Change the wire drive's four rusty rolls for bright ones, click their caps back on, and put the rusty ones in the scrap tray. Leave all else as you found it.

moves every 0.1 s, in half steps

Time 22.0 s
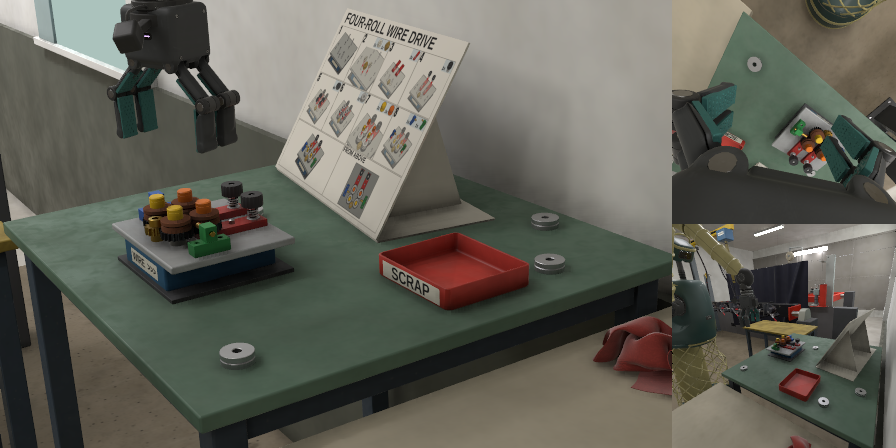C520 R451573527500600500423500564112e397436454

hold
B504500500
B514500500
B527500500
B539500500
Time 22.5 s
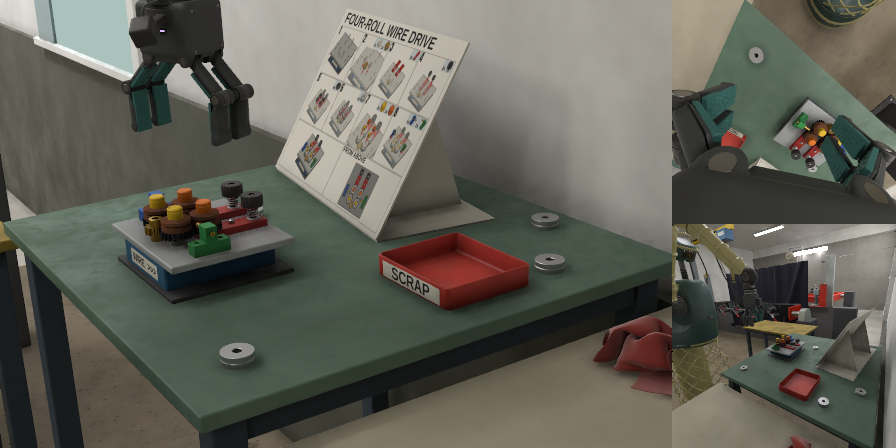C520 R456572533500600500423500564112e401436458

R503504505 B549500500
B555500500
B558500499
B558500499
B555500500
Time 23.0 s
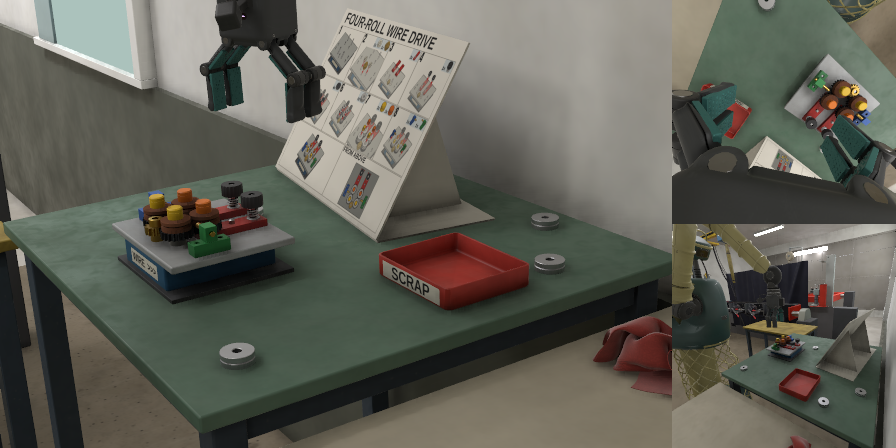C520 R475573557500600500423500564112e420436481

B547500500
B537500500
B524500500
B511500500
hold
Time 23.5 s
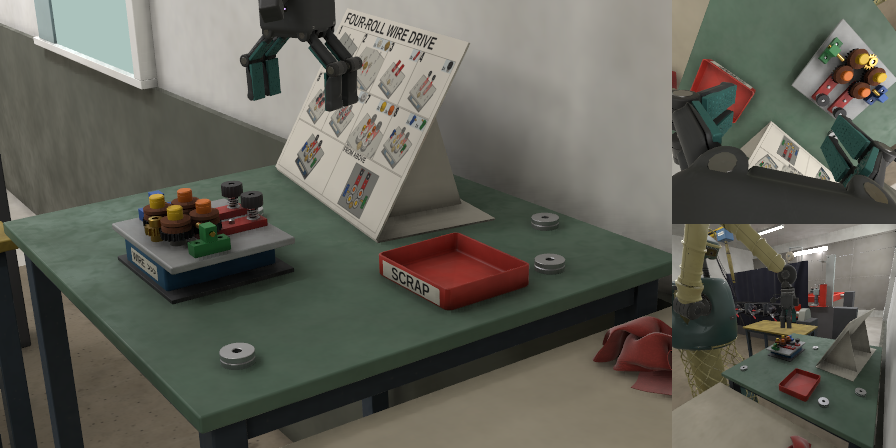C520 R484573568499600500423500564112e431436494

hold
hold
hold
hold
hold
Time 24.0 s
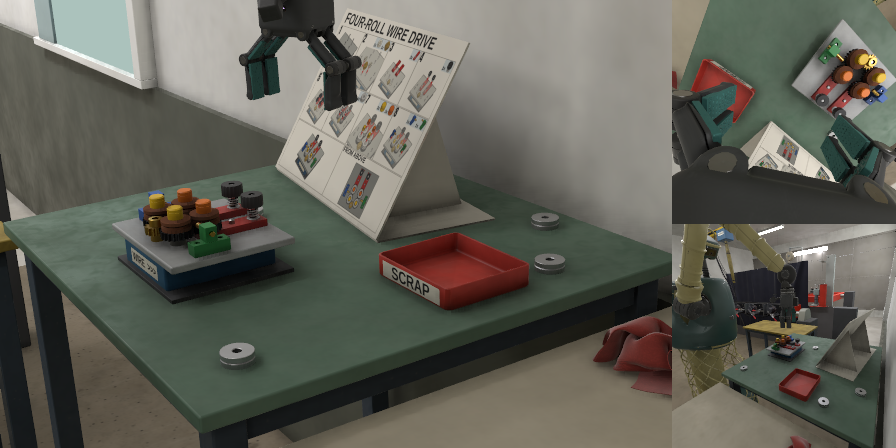C520 R484573567500600500423500564112e431436494

R485502502500502500460
R472510507500506500460
R451516512500510500460
R435520515500512500460
R420522517500514500460
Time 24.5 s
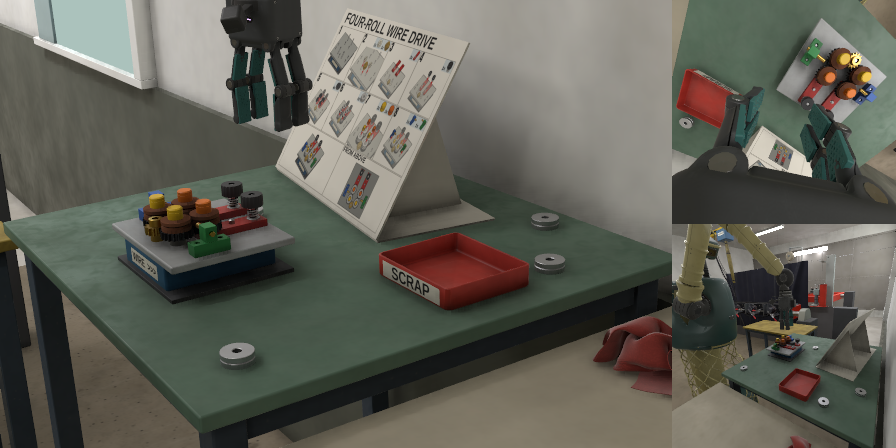C520 R472577570500600500429500570057e424435498

R409526518500516500473
R405528521500518500500
R406528522500518500500
R408528521500516500500
R410528520501516502500
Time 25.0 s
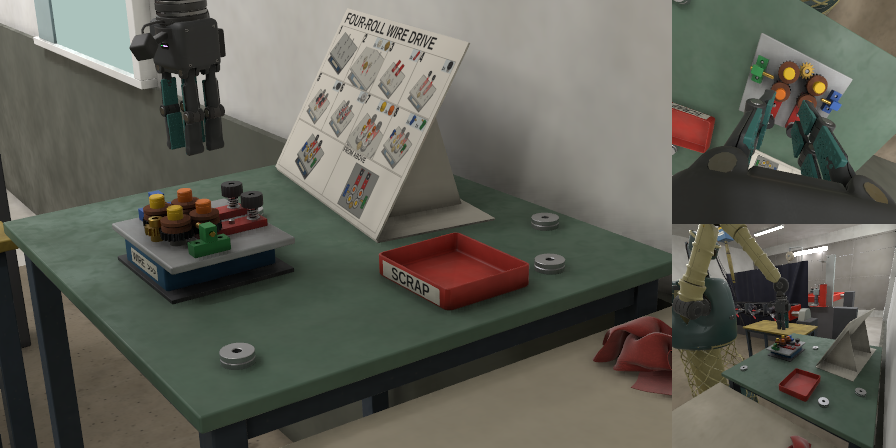C520 R447585575501600500441501581033e407435509

R422526518501514502500
R434526513501512502500
R446528511501510502500
R455532510500508500500
R472532507500506500500
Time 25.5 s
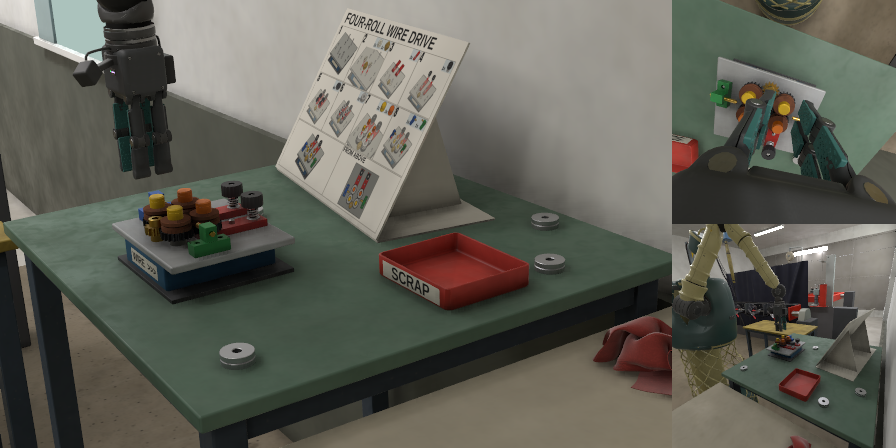C520 R431593578501600500449501586033e396437517

R486526504
R496514500
hold
hold
hold
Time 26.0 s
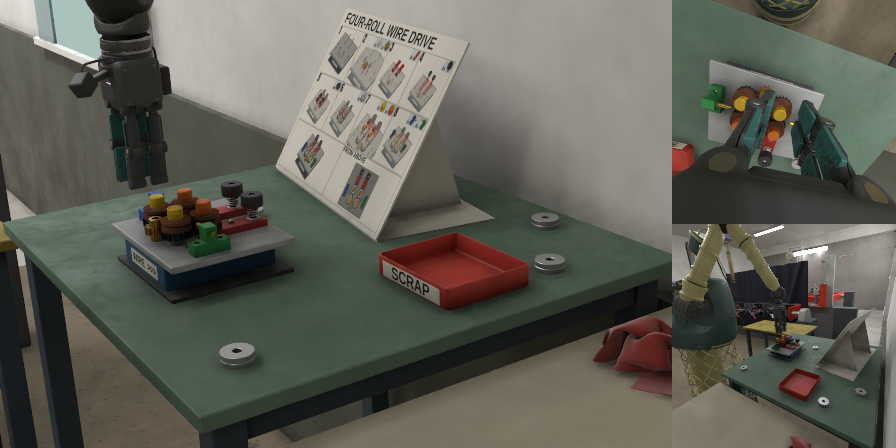C520 R430595579500600500450500586033e396439519

hold
hold
R500500500
R501500502
hold
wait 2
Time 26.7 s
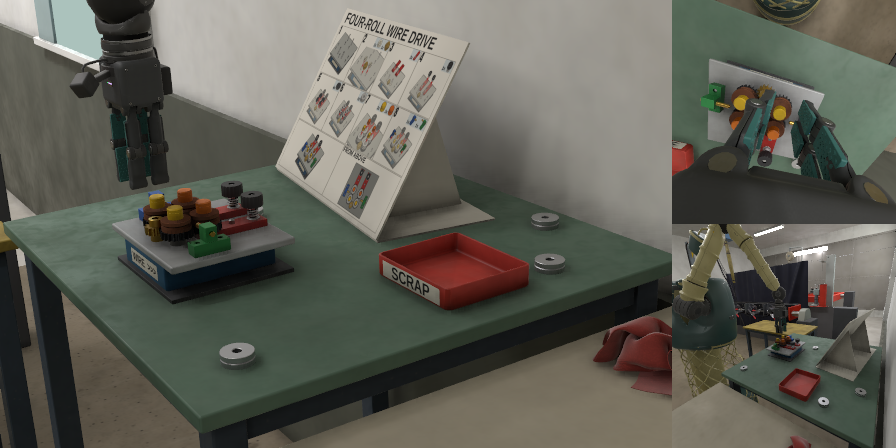C520 R431595579500600500450500586033e396439519

R499510498
R500522496
R501528497
R499526498
R499522498
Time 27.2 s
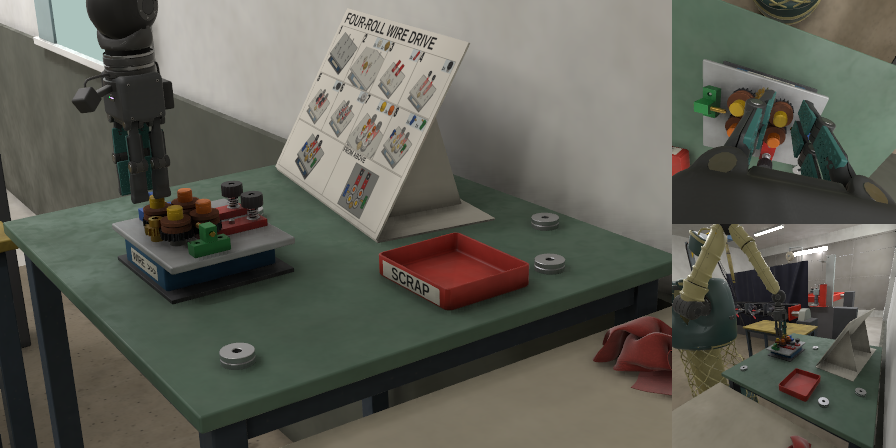C520 R431601578500600500450500586033e399441522

R499518498
R500514500
R500510500
hold
hold
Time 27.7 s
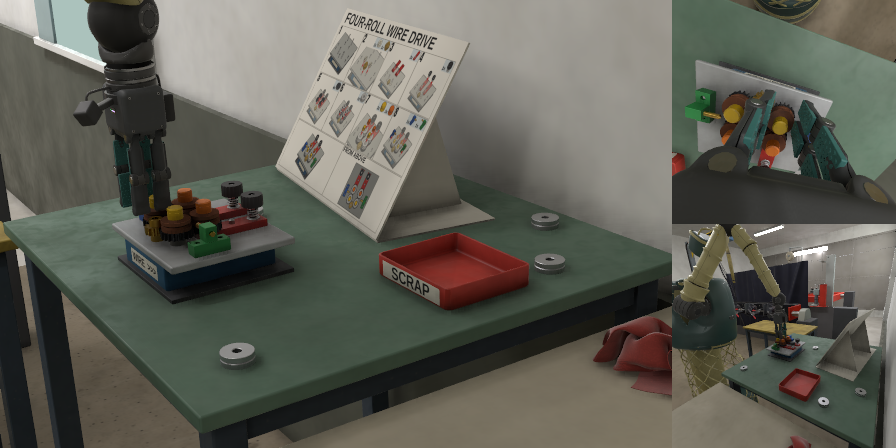C520 R431604578500600500450500586033e400443525

R500500500500500500480
hold
hold
hold
hold
R500500500500500500493
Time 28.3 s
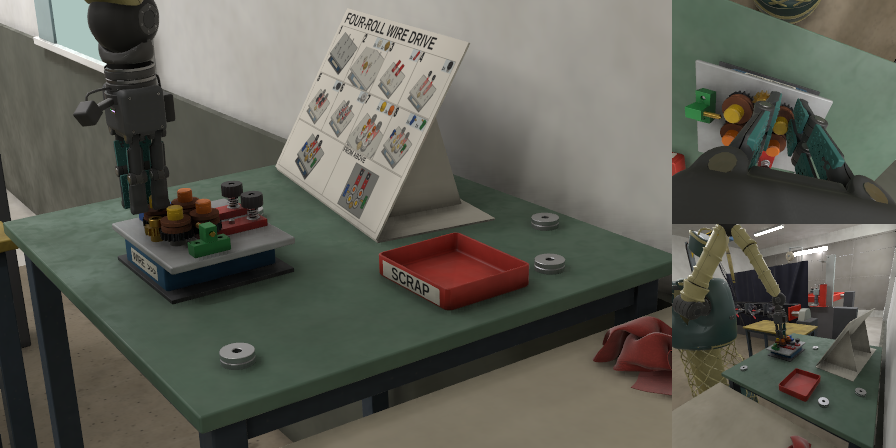C520 R431604578500600500450500586019e400443525

R500500500500500500504
hold
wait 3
R500486500
R500470500
R501458506
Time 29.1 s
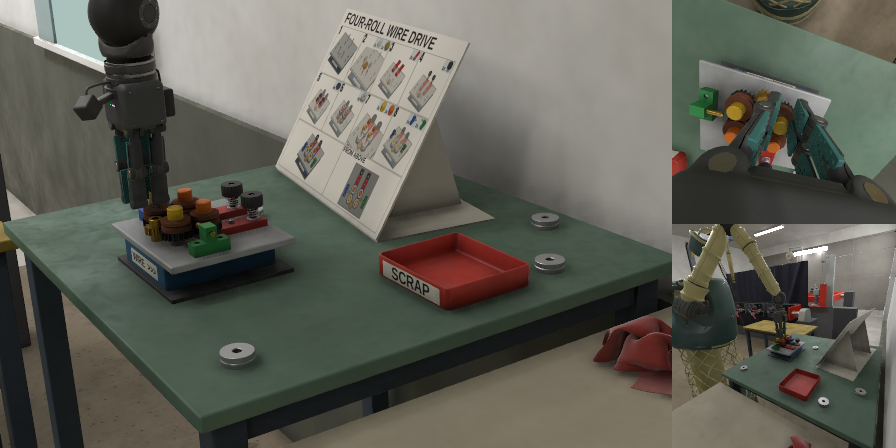C520 R431601578500600500450500586019e399441523

R505460513
R517474529
R528490544
R538508561
R542520573
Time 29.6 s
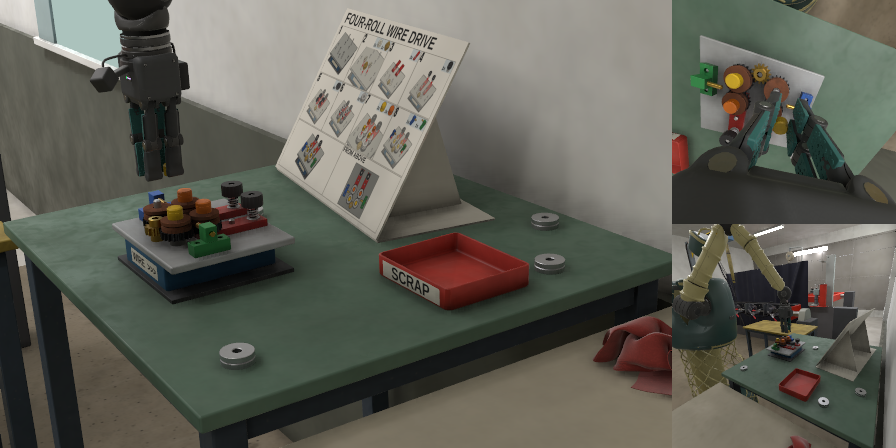C520 R435596586500600499450500586019e400443525

R540532569e551542544
R534540559e556542537
R523548535
R509552516
R500546504
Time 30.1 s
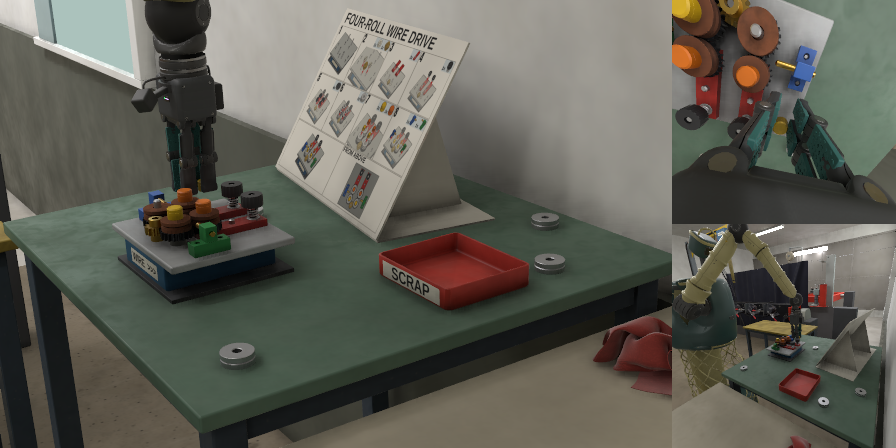C520 R444606600499600499450500586019e411454536

R498532501
R499520498
R499510498
hold
R500500500500500500514
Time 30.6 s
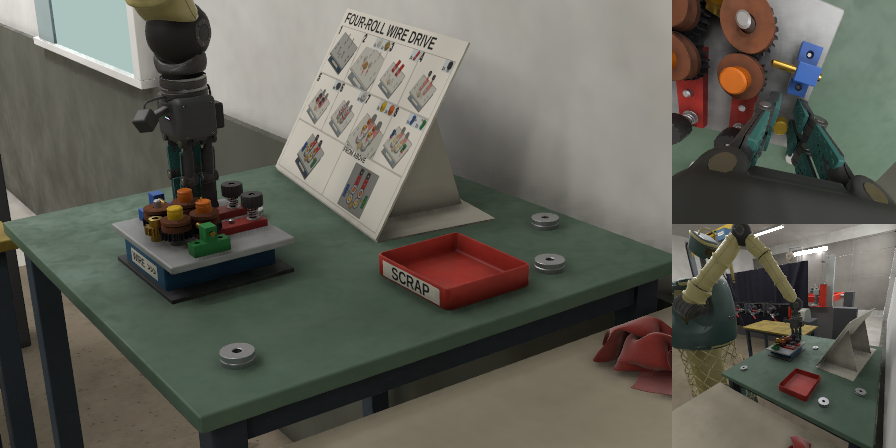C520 R444613601500600500450500586019e412457538

R500500500500500500511
hold
hold
hold
hold
R500484500
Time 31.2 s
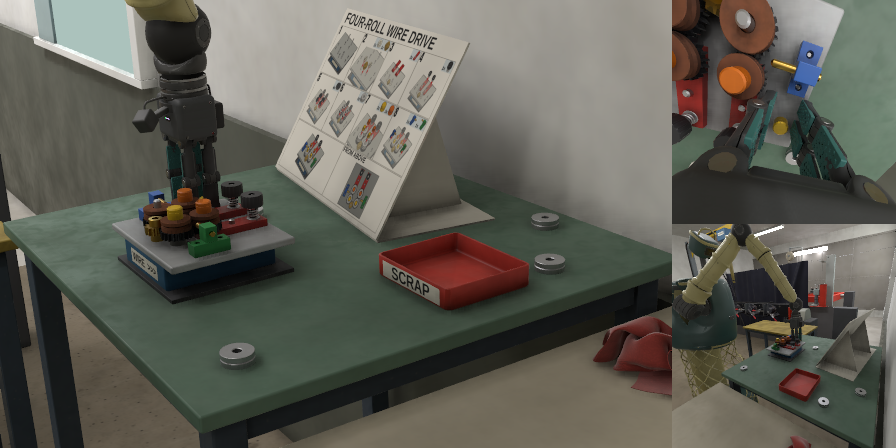C520 R444613601500600500450500586030e412457538

R500468500500500500514
R499450498
R498442497
R493444488
R489454477
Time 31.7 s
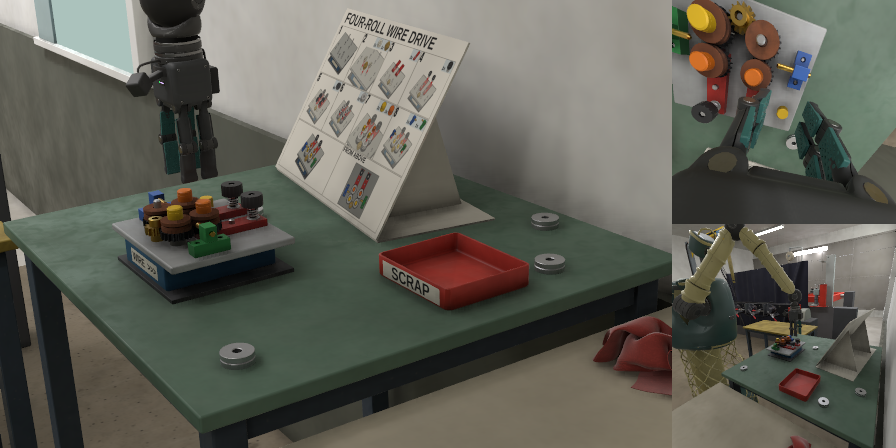C520 R443599599500600500450500586044e408450531

R477472453
R465486432
R464498426
R469506435
R479516457
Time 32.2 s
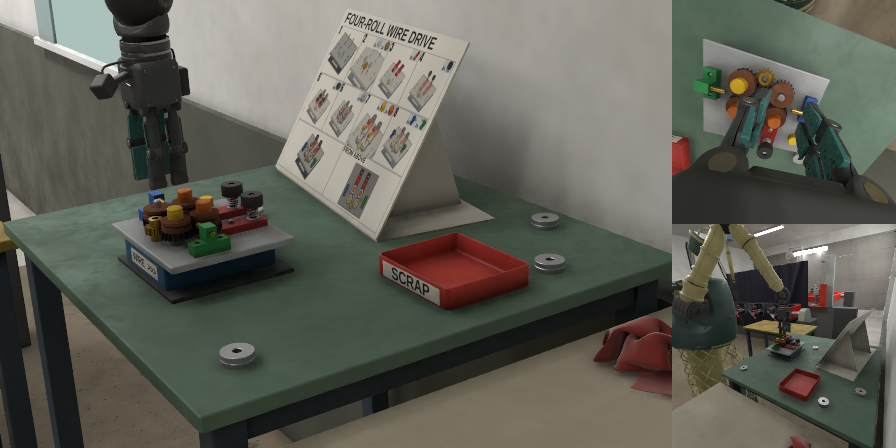C520 R435597582500600500450500586044e403441521

R486520476
R494512490
hold
hold
hold
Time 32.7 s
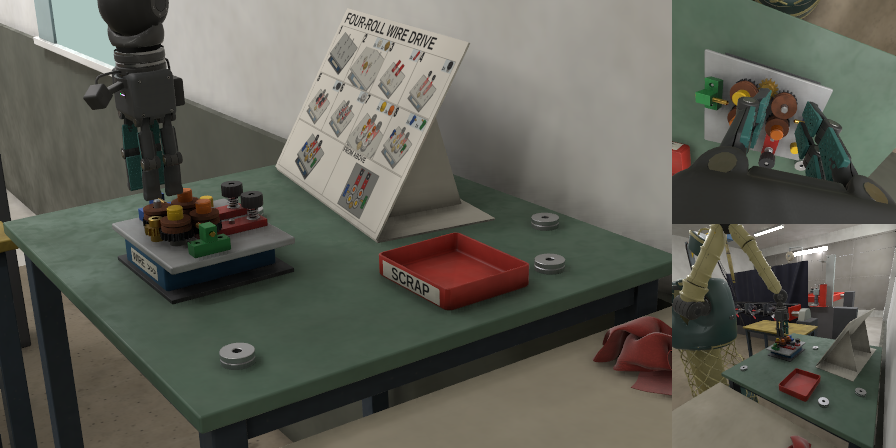C520 R434599580500600500450500586044e403441521

R498512501
R498522501
R498526501
R501524502
R500516500
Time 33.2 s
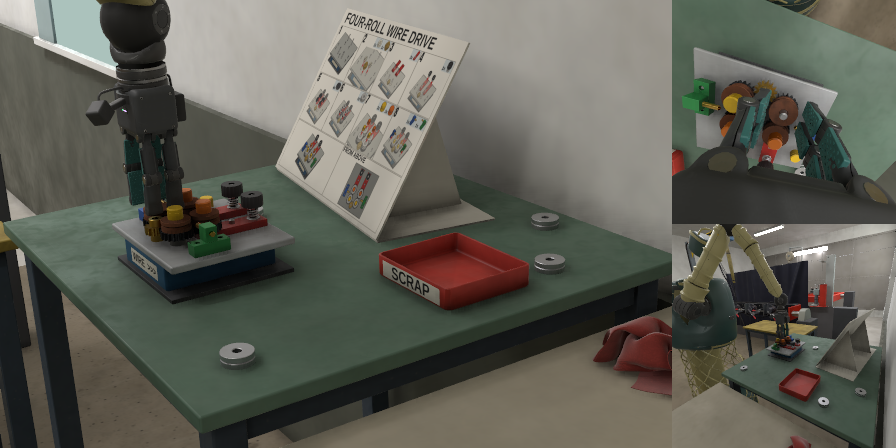C520 R434605580500600500450500586044e405444525

R500510500
hold
hold
R500500500500500500486
hold
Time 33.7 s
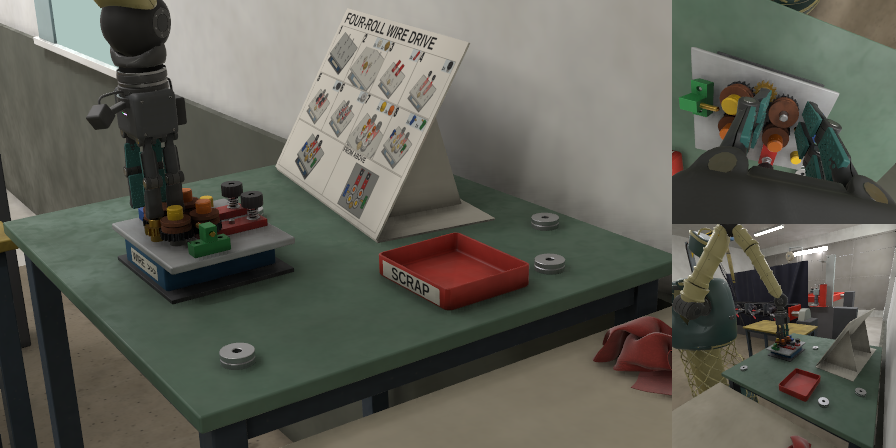C520 R434606580500600500450500586039e406445525

hold
R498502501
R498502501
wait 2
R498488501
R498470501
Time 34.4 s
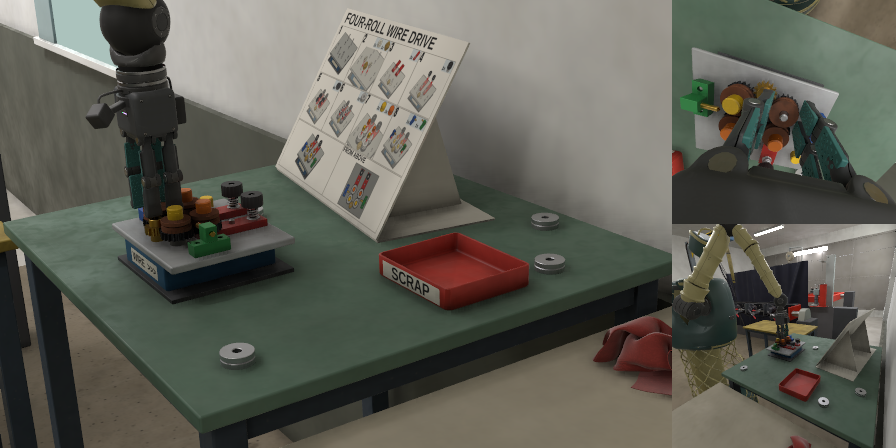C520 R434605580500600500450500587036e405444525

R500456500
R503450498
R519456496
R536470495
R556484493
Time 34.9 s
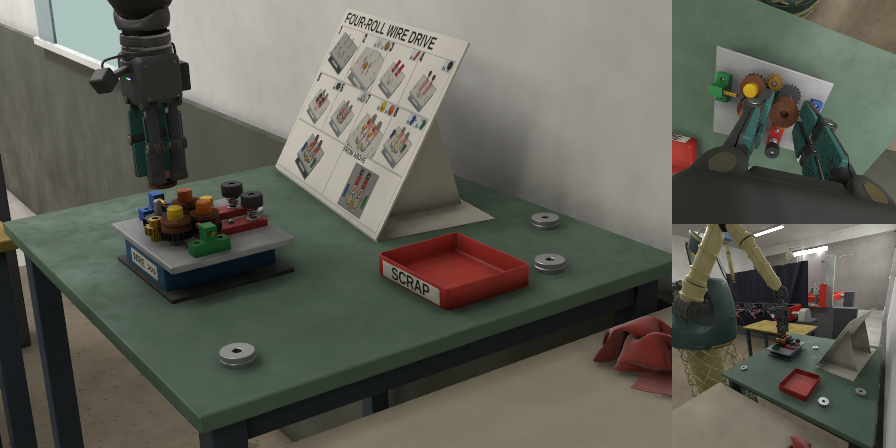C520 R437594580500600500450500586036e404439517

R573496490
R588506488
R600512485
R605516485
R605516485
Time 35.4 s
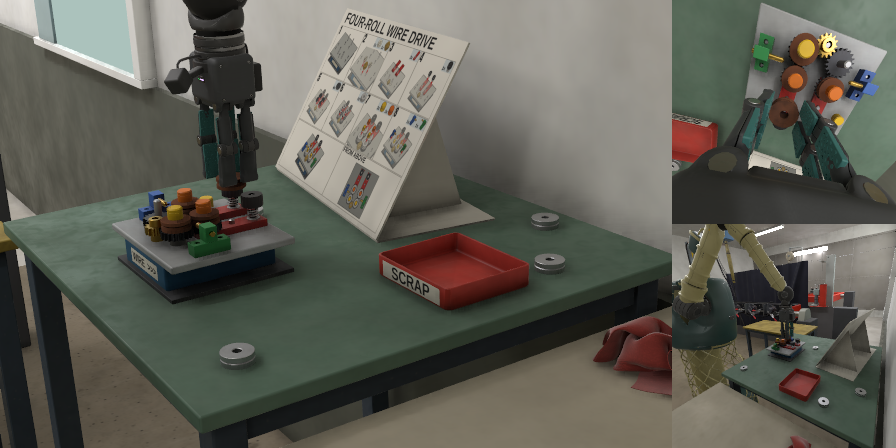C520 R459595577499600500450500586036e421443515

R604518483
R604518483
R605516485
R605516485
R605518485
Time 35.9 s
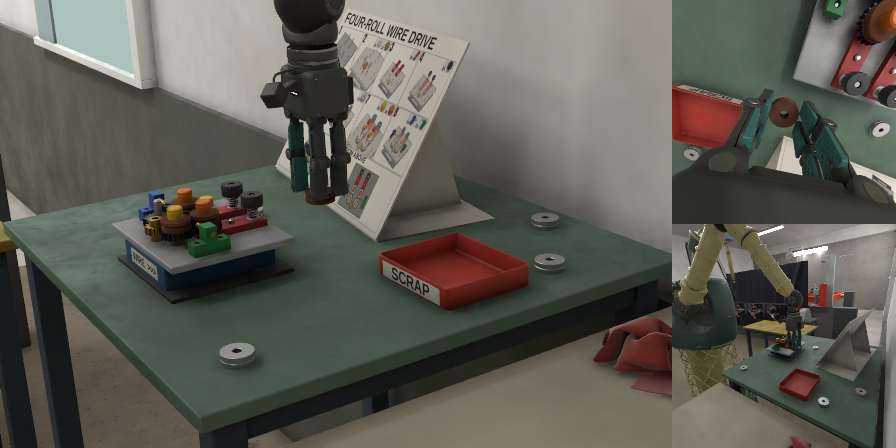C520 R491601572499600500450500586036e441451513

R603518486
R605518485
R602518484499498498500
R591518486e559540486
R577516490
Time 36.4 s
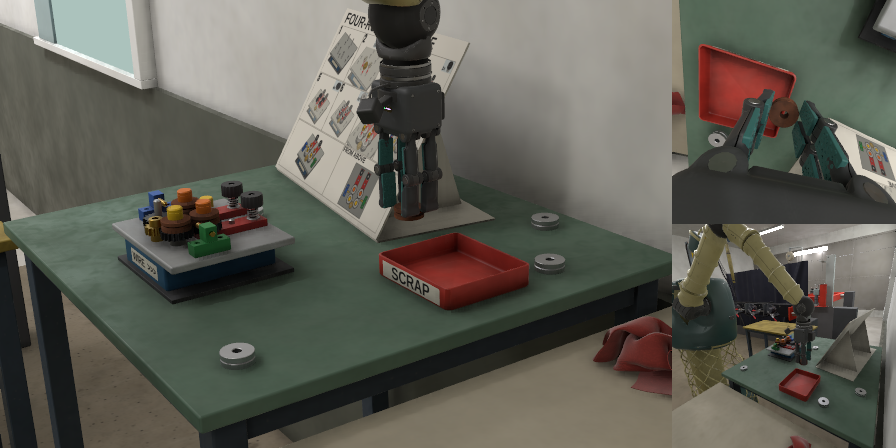C520 R519606568499600499449500586036e459462510

R567520491
R556522493
R536526495
R520524498
R506514499
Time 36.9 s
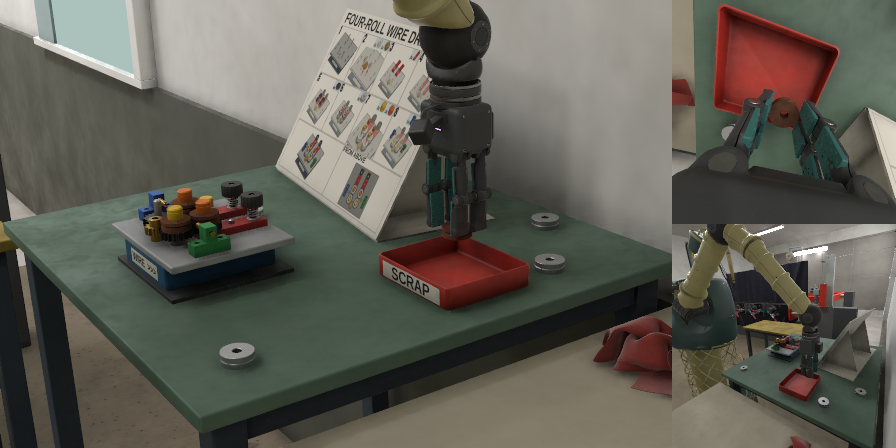C520 R532613566500600500449500586036e468470510

hold
R498498501
hold
hold
hold
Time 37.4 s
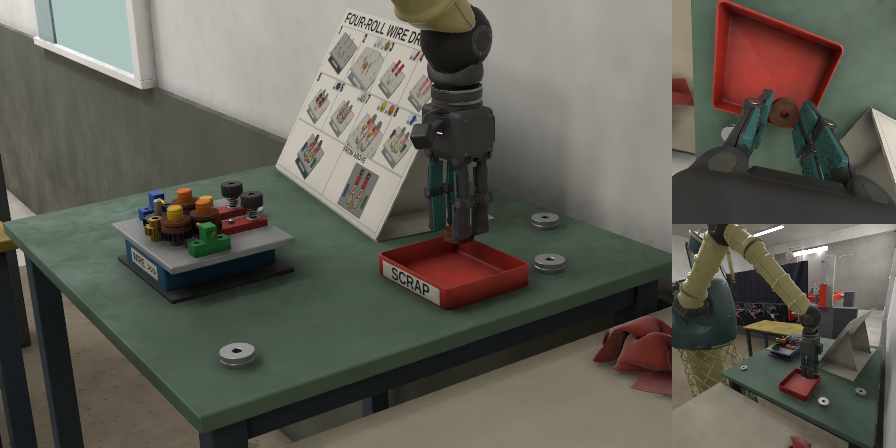C520 R532613566500600500449500586036e468471510

hold
R497496502
hold
hold
hold
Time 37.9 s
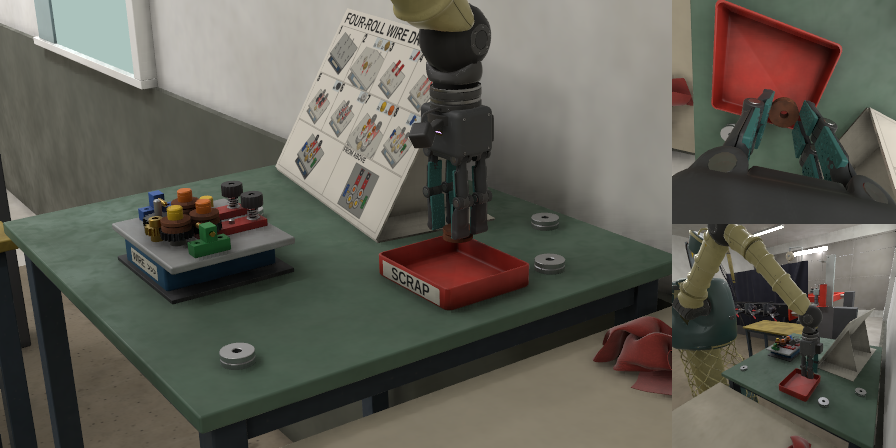C520 R532613567500600500449500586036e468471510

R494516497
R488532495500502500500
R489540497500504500500
R496536500
R497524499
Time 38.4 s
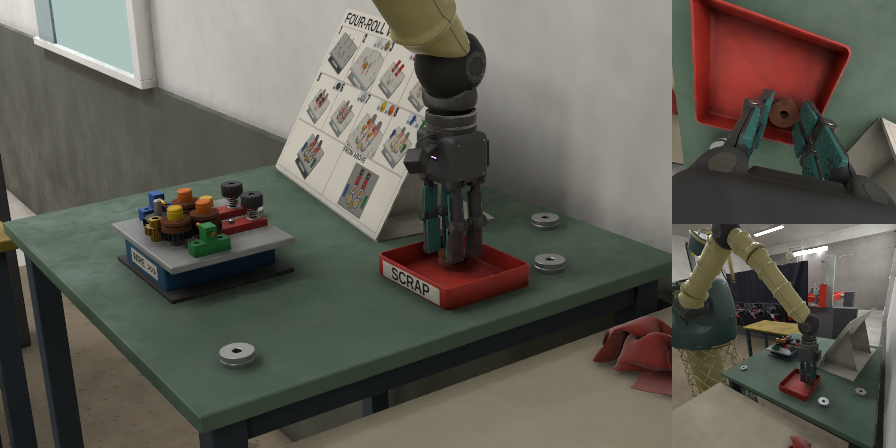C520 R530622566500600500450500587036e469474512

R499512498
hold
R498500501500500500514
R498500501500500500507
hold
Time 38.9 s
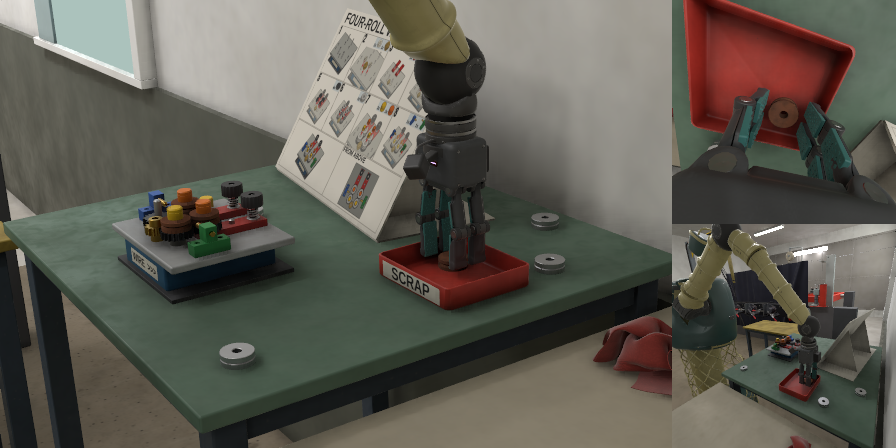C520 R530623566500600500450500587051e470475513

R500498500
hold
hold
hold
hold
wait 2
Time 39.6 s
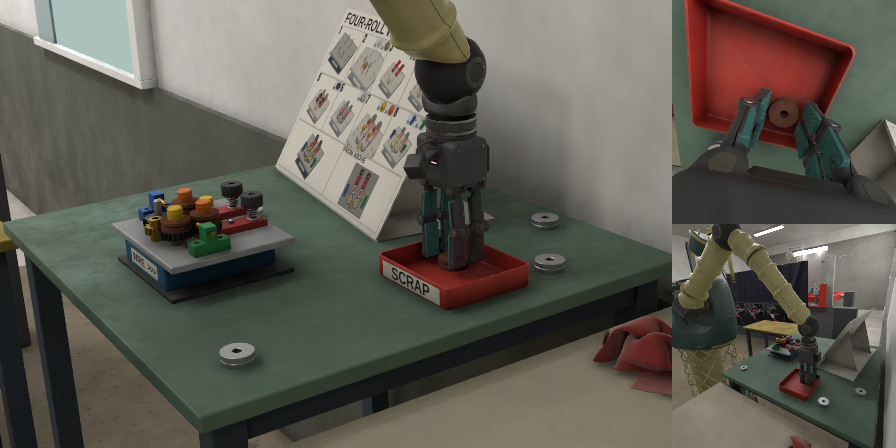C520 R530622566500600500450500587044e470475513

R498482501
R495466503500500500506
R484452512
R470450524
R453452542
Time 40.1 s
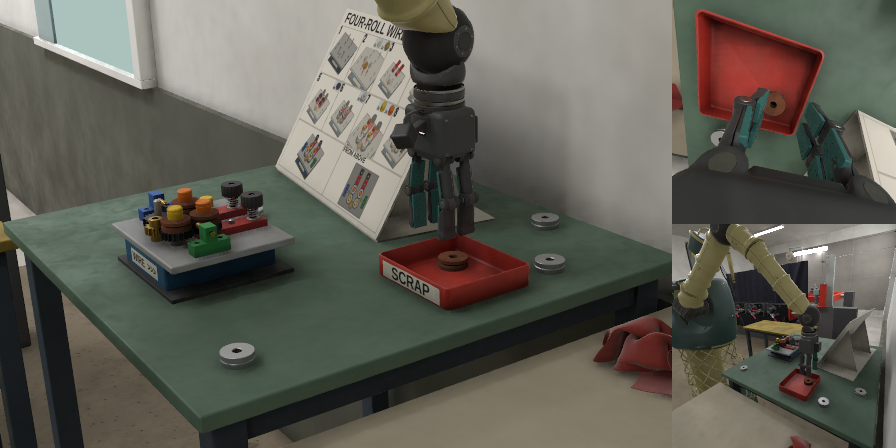C520 R526612570500600500450500587050e465470512

R437460555
R424472565500500500500
R417486572
R416496574
R416504574
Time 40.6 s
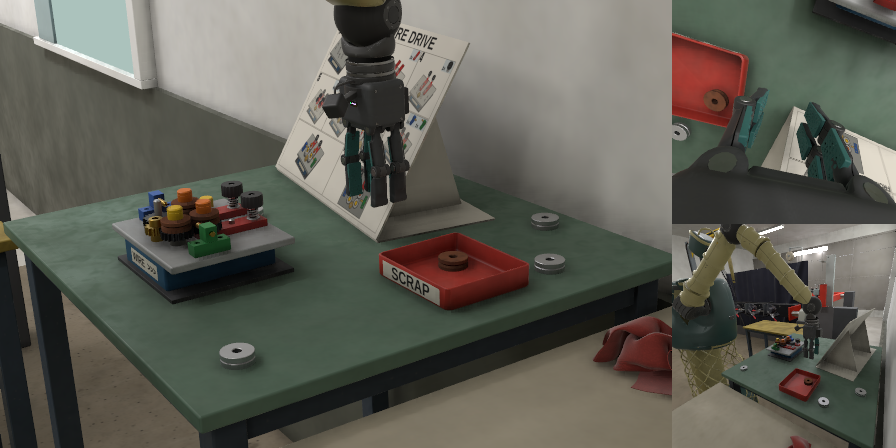C520 R505608588500600500450500587050e450464523

R417510572
R415512573
R415514573
R417514572
R417514572
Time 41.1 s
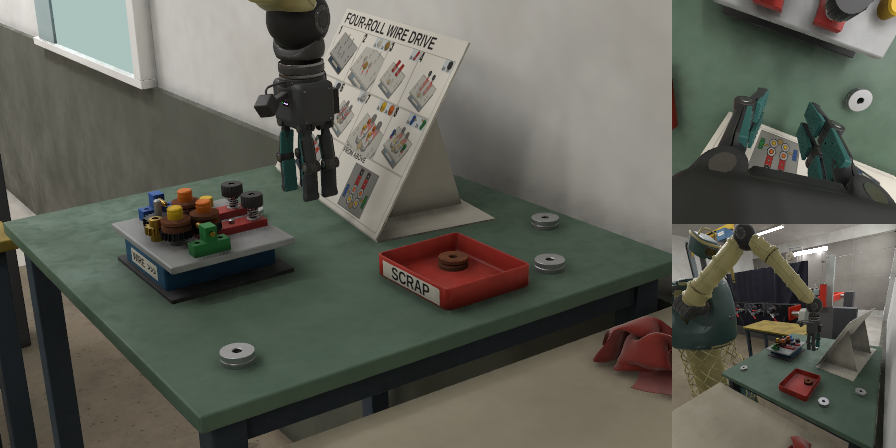C520 R482611608500600499451501587050e436467537

R419514571
R426514564
R434514557502498499500
R444518547
R452524540
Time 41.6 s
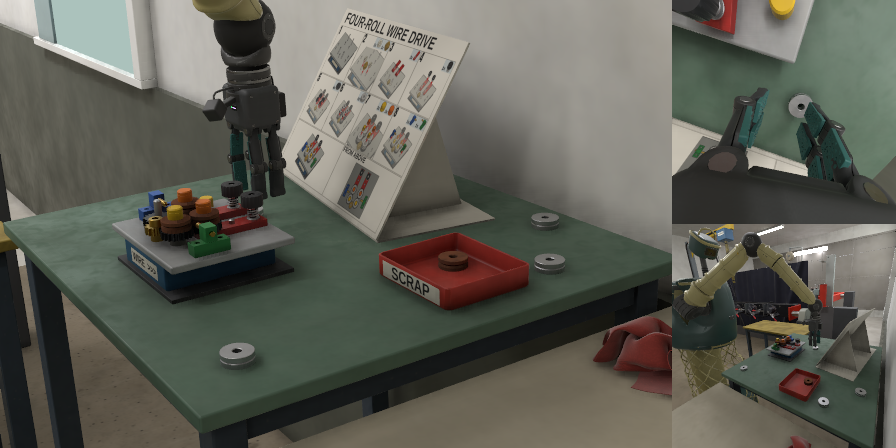C520 R463616623501600500450501587050e423472548

R468526528501500502500
R484526516
R494516506
hold
hold
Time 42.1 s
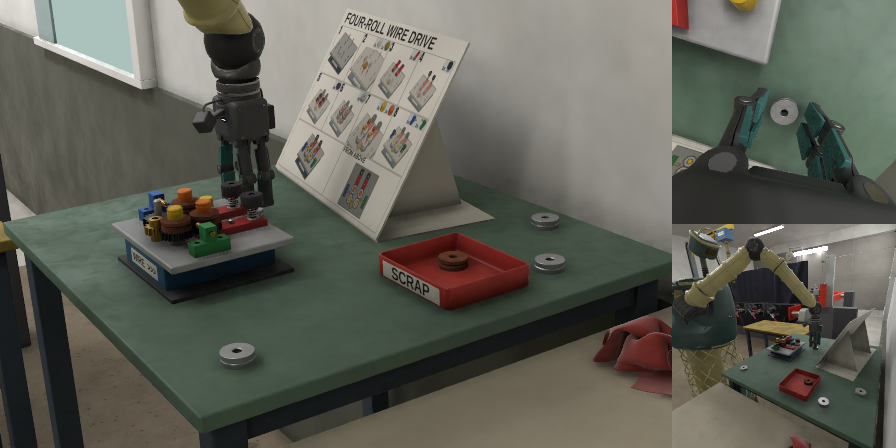C520 R460620627500600500450500587050e422476552

hold
hold
hold
R502500499
hold
hold
